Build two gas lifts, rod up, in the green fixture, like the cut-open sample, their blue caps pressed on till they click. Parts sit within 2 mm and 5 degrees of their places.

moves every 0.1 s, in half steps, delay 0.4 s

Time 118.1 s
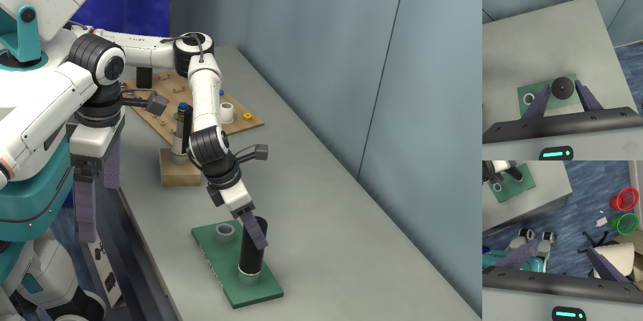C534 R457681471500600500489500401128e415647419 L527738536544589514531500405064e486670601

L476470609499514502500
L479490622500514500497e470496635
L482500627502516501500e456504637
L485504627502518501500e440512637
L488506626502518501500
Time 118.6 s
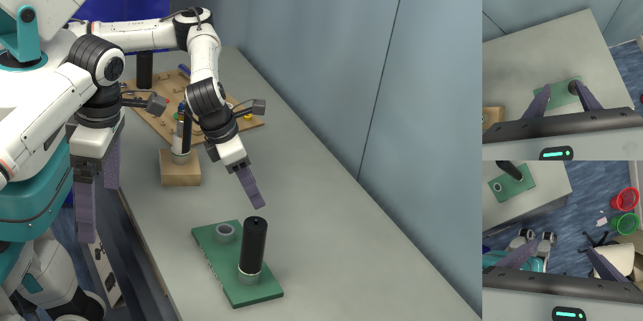C534 R457681471500600500489500401128e415647419 L522719550545589510522500402064e483662623

L489506628502518501493
L488504626502520501500
L485504627502520501496
L480506626502520501500
L473504625502522501496
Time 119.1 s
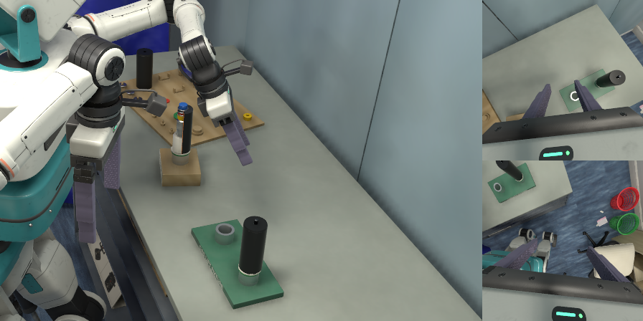C534 R457681471500600500489500401128e415647419 L518719585546589502505500400054e465666660

L465504623502522501500
L457504620500522500497
L448502615500522500500
L438502612503522500500e377532506
L429502607503522500500
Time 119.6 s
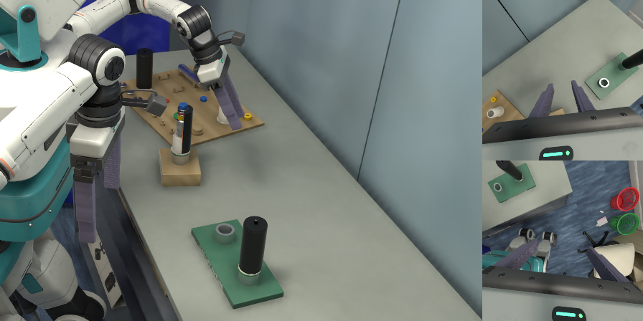C534 R457681471500600500489500401128e415647419 L513720617545589494486500401046e437673680

L424504600502522501500
L419504599502520501500e405528480
L415504596502520501500e416530476
L413504594502520501500e435526476
L413502594502520501500e446520477
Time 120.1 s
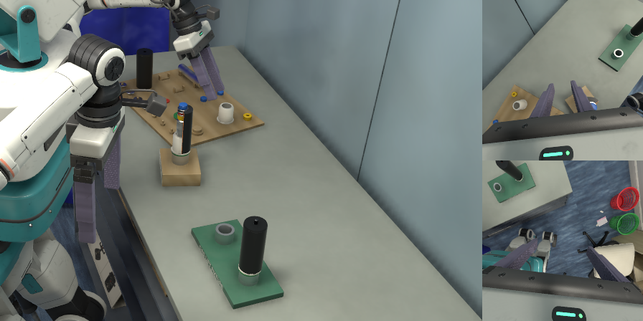C534 R457681471500600500489500401128e415647419 L496721651543589483464500407043e395683684

L415504596502518501500e461512481
L416508597503516503500e473510486
L421518598503516503500
L429536597502516501500
L445566584502514501500
